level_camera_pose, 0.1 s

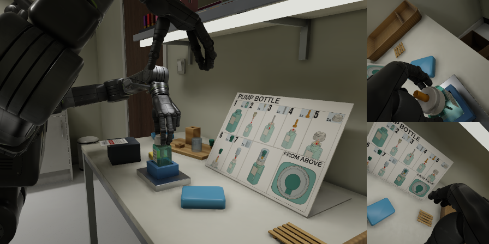R -10 -13 568, 0 100 0, 92 0 40, 96, tips 15 -12 123, 21 106 124, 4 106 125, -13 107 122, -28 104 102. L -70 211 825, -2 100 -1, -40 0 92, 56, tips 15 -11 125, 24 -82 126, 7 -82 126, -10 -40 62, -21 -39 56. Base. Camera 347, 0 19 98, 100 1 0
R498497392500600500592500540096t500500500i500500500m500500500r500500500l500500500 L482553456498600499460500592056t500500500i500500500m500500500r500500500l500500500 B500500500

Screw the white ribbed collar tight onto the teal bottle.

L482552456498600498427500568056r500500504l500500501
